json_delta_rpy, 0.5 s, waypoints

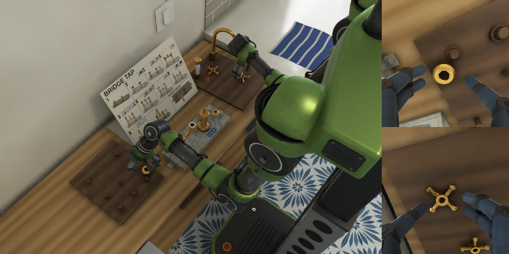R 504 -395 56, 0 0 -100, 7 100 0, 54, tips 0 -36 146, 12 34 147, -12 35 146. L 527 265 48, 0 0 -100, 47 88 0, 61, tips 0 40 146, 12 -38 147, -12 -38 147. Base. Camera -10 644 1262, 35 -44 -83, -78 -62 0

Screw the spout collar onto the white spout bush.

{"right": {"position": {"x": 0.0, "y": -0.1, "z": 0.0}, "thumb": {"thumb_x": 0.0, "thumb_y": 0.1, "thumb_z": 0.1}, "index": {"index_x": 0.0, "index_y": 0.2, "index_z": 0.0}, "middle": {"middle_x": 0.0, "middle_y": 0.0, "middle_z": 0.1}}, "left": {"position": {"x": -0.2, "y": 0.0, "z": -18.6}, "grip": 0.41, "thumb": {"thumb_x": 0.0, "thumb_y": -2.9, "thumb_z": 0.0}, "index": {"index_x": 0.0, "index_y": 2.4, "index_z": 0.0}, "middle": {"middle_x": 0.0, "middle_y": 2.6, "middle_z": 0.0}}, "base": {"forward": 0.1, "left": 0.1, "turn_left": 0.0}}
